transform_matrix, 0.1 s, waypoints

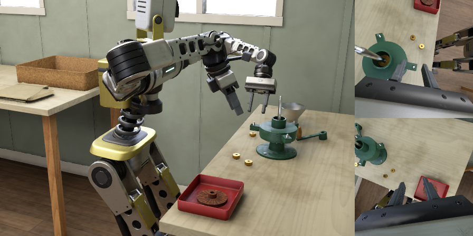R 378 -141 1064, 36 21 -91, 50 -86 0, 46. L 378 207 957, -1 -57 -82, -100 3 -1, 42. Base. Camera 637 -1287 1425, -34 88 -32, 93 36 0
right matrix: 0.783 0.504 0.365 0.378 0.456 -0.863 0.215 -0.141 0.423 -0.001 -0.906 1.064; gripper: 0.046
left matrix: -0.032 -0.999 -0.015 0.378 -0.824 0.035 -0.566 0.207 0.566 -0.006 -0.824 0.957; gripper: 0.042
base: 0.000 0.000 0.000

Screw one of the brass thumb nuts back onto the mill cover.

right matrix: 0.774 0.512 0.372 0.379 0.463 -0.859 0.218 -0.142 0.431 0.003 -0.902 1.064
left matrix: -0.390 -0.914 -0.110 0.348 -0.878 0.405 -0.256 0.126 0.279 -0.003 -0.960 0.931
